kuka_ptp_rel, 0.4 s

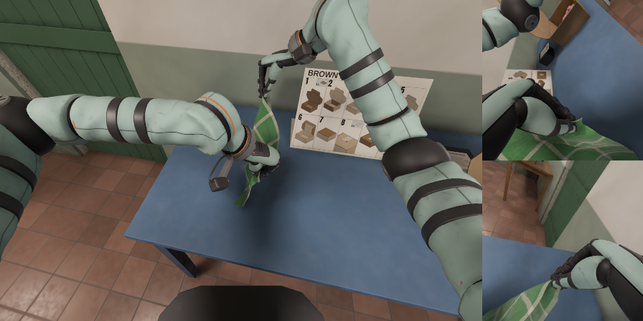R joints 70 29 -20 82 104 -111 45, 557 -57 331, -17 19 -97, 73 69 1, 0, tips 11 38 105, 17 43 106, 3 40 105. L joints 85 41 -70 120 87 -69 37, 383 -46 238, 18 3 -98, -17 98 0, 0, tips 11 -30 106, 17 -40 105, 5 -40 107. Torso joints 284. Base. Head 0 46. Camera 118 0 608, 63 0 -77, 0 -100 0

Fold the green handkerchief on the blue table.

R: PTP_REL {A1 -0.58, A2 -0.74, A3 0.84, A4 -2.24, A5 2.65, A6 -1.58, A7 -12.47}
L: PTP_REL {A1 0.92, A2 1.16, A3 2.21, A4 -2.72, A5 13.12, A6 1.37, A7 -12.09}
L: GRIP(0.1)
